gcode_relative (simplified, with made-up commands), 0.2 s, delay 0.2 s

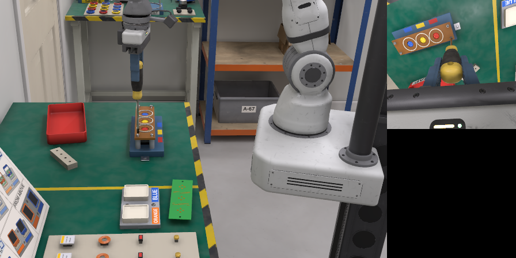R 484 82 236, 0 0 -100, -7 100 0, 31. Base. Camera 135 1241 691, 15 -88 -45, -98 -19 4

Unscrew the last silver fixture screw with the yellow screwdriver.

G91 G1 X-0.3 Y-0.5 Z-0.4 A0.2 B-0.1 C-24.5 S0.0
